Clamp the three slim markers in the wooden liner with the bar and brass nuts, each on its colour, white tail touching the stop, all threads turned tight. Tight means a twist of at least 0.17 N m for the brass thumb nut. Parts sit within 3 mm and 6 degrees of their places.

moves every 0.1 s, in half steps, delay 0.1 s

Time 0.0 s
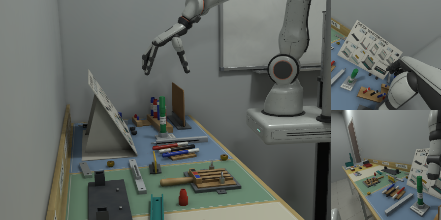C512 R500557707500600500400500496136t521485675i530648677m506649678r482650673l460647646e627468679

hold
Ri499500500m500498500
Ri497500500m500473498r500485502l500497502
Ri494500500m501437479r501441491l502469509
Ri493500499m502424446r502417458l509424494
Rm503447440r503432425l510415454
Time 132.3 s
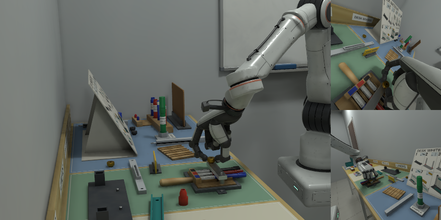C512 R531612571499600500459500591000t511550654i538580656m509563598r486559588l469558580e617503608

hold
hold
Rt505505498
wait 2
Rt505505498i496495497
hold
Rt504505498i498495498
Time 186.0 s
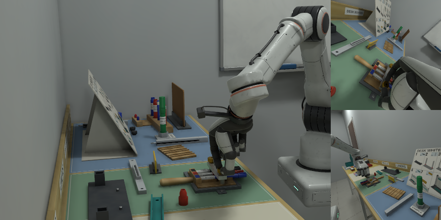C512 R535611545500600499483501599014t524541654i526589656m509563598r486559588l470557580e606511590

Rt489502500i511498500
Rt486505500i513495500
Rt490506500i509494500
Rt497507500i503494499
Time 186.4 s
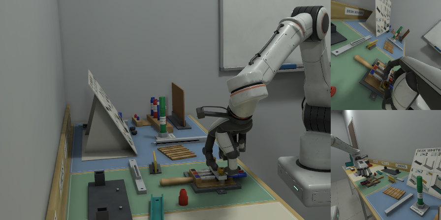C512 R535611545500600499484501599010t511544654i539586656m509563598r486559588l470557580e606511590

Rt503508499i497492498
Rt506509498i495491497
Rt506506499i495494498
Rt506505498
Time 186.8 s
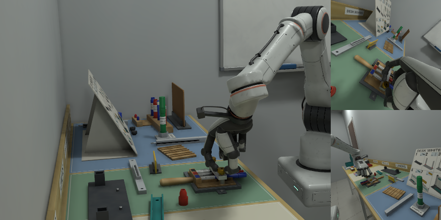C512 R535611545500600499484501599001t511549654i538580656m509563598r486559588l470557580e606511590

Rt507504498i495496498
Rt508504497i495496497
Rt509505498i494496497
Rt509505497i494496496
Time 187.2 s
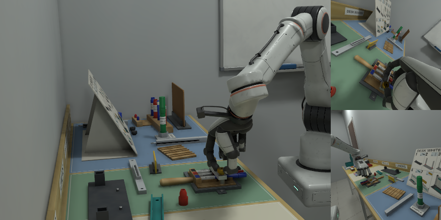C512 R535611545500600499483501599005t515546654i534582657m509563598r486559588l470557580e606511590

Rt509506497i495495497
Rt509507497i496494497
hold
Rt504499500i498501500
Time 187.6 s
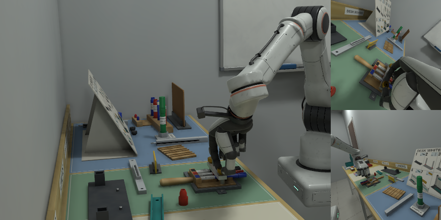C512 R535611546500600499483501599008t523544655i527585657m509563598r486559588l470557580e606511590

Rt501496500i499504500
Ri500505499
Rt496497499i503503499
Rt491500499i509500500
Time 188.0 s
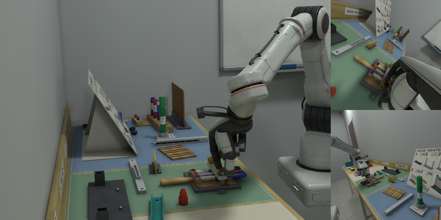C512 R535611545500600499483501599014t524541654i526589656m509563598r486559588l470557580e606511590

Rt487504500i513496501
Rt488506500i512494500
Rt494506500i505494499
Rt501507499i499493498
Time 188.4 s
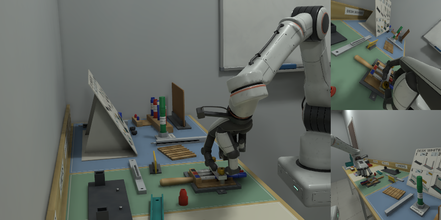C512 R535611545500600499483501599008t510545654i540585656m509563598r486559588l470557580e606511590

Rt505509499i495491498
Rt507507499i495493498
hold
Rt507505498i496496498
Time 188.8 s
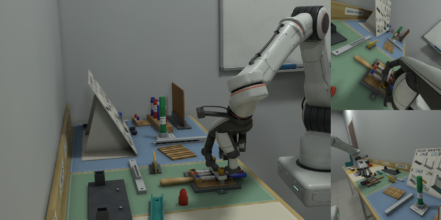C512 R535611545500600499483501599001t512549655i538580656m509563598r486559588l470557580e606511590

Rt507505497i495496497
Rt508504497i494496497
Rt509505497i494496497
Rt509505497i494495497
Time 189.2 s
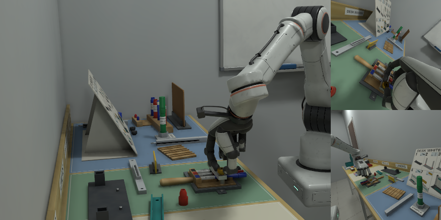C512 R535611545500600499483501599006t516546654i533583657m509563598r486559588l470557580e606511590

Rt509506497i495495497
Rt508507497
Rt504500500i498501500
Rt502497500i499503500
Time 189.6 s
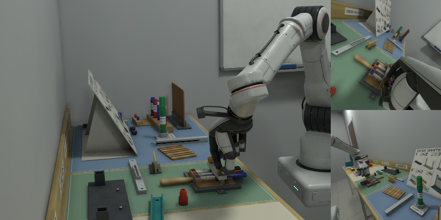C512 R535611546500600499483501599009t524544654i526585657m509563598r486559588l470557580e606510590

Rt501495500i499505500
Rt499496500i502503500
Rt493499500i507501500
Rt488503500i512497500
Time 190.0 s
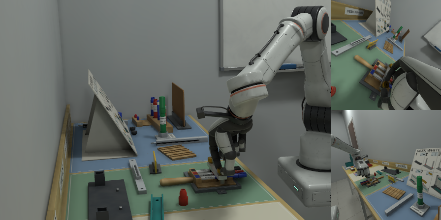C512 R535611545500600499483501599015t524540654i527589657m509563598r486559588l470557580e606511590

Rt486506500i512495500
Rt491506499i508494499
Rt498507499i501494498
Rt504508499i496492498
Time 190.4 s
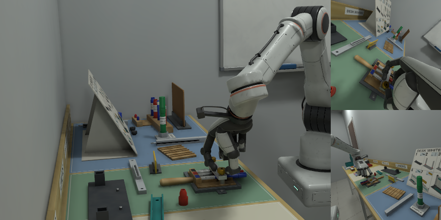C512 R535611545500600499483501599006t509546654i541584656m509563598r486559588l470557580e606511590

Rt506509499i495491498
Rt506506499i496494499
Rt506505498i496495497
Rt507505498i495496497
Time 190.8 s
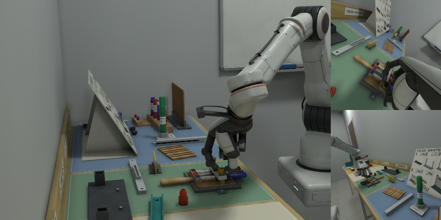C512 R535610545500600499483501599002t511549655i538580657m509563598r486559588l470557580e606510590

Rt509504497i495496496
Rt509505497i494496496
Rt509505497i494495497
Rt509506497i495495497
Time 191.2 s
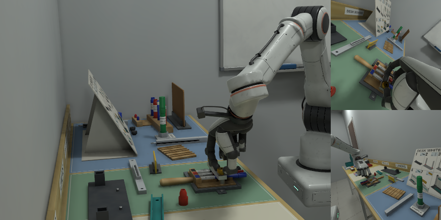C512 R535611546500600499483501599006t517546654i532584656m509563598r486559588l470557580e606511590

Rt508507497i496494497
Rt507507497
Rt503498500i498502500
Rt501495500i499505500
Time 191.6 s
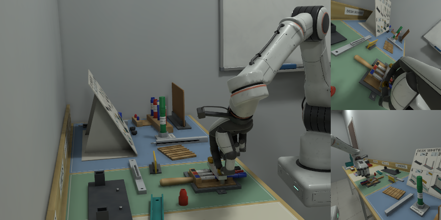C512 R535611546500600499484501599008t524544654i526585656m509563598r486559588l470557580e606510590

Ri500505500
Rt495497500i504502500
Rt490501500i510499500
Rt486505500i513495500
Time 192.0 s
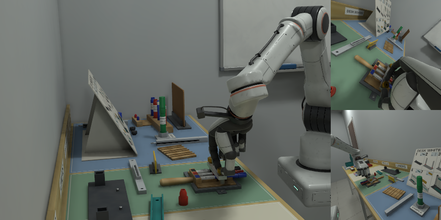C512 R535611545500600499483501599015t522540654i528590657m509563598r486559588l470557580e606511590

Rt488506500i511494500
Rt495507500i504494499
Rt502508499i498493498
Rt506509498i495491497
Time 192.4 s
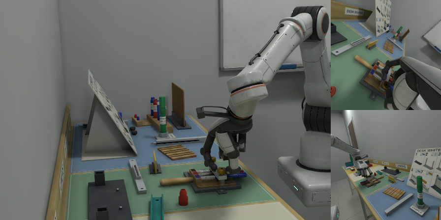C512 R535611545500600499483501599004t509547654i540583656m509563598r486559588l470557580e606511590

Rt507506499i496493498
Ri496495498
Rt507504498i495496497
Rt508504497i495496497
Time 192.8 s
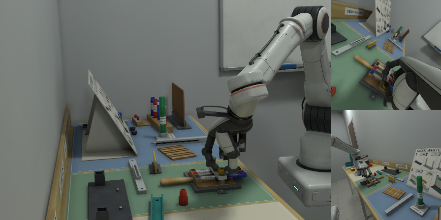C512 R535611545500600499483501599002t512549655i537580656m509563598r486559588l470557580e606511590

Rt509504497i494496497
Rt509505497i494496497
Rt509506497i494495497
Rt509507497i496494497
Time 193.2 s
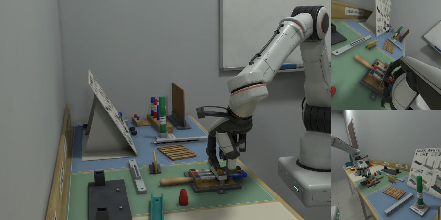C512 R535611546500600499483501599007t518545654i530584657m509563598r486559588l470557580e606510590

Rt508507497i497494497
Rt504500500i498501500
Rt502497500i499504500
Rt501495500i500505500
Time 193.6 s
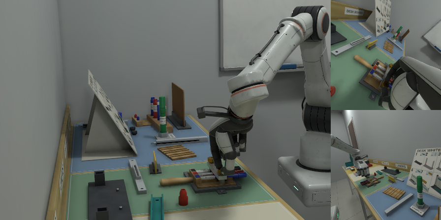C512 R535611546500600499483501599010t524544655i525586657m509563598r486559588l470557580e607510590

Rt498497499i503503499
Rt492499500i508500500
Rt487503500i512497500
Rt486506500i512495500
